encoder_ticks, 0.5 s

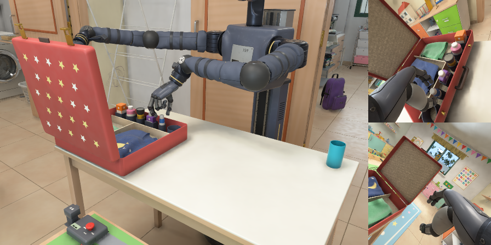R joints 91 45 -76 38 133 -56 -60, 755 -374 262, 38 31 -87, 68 55 49, 57, tips 15 11 125, 23 82 125, 7 83 125, -10 41 66, -21 39 59. L joints 86 19 -91 106 50 -76 75, 516 -44 101, 0 0 -100, -95 31 0, 35, tips 15 -22 125, 24 -72 125, 7 -72 126, -10 -41 65, -21 -40 59. Torso joints 587. Base. Camera 1120 927 533, -55 -74 -38, -80 60 0
3080,2558,1179,2481,3556,1412,1367,57,15,11,125,23,82,125,7,83,125,-10,41,66,-21,39,59,3027,2262,1009,3258,2618,1178,2896,35,15,-22,125,24,-72,125,7,-72,126,-10,-41,65,-21,-40,59,587,0,0,2048

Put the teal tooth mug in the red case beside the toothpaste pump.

3080,2558,1179,2481,3556,1411,1367,57,15,11,125,23,83,125,7,83,125,-10,41,66,-21,38,59,3064,2379,1056,3356,2680,1149,2848,64,15,-7,125,24,-87,125,7,-86,126,-10,-40,66,-21,-39,60,587,0,0,2048
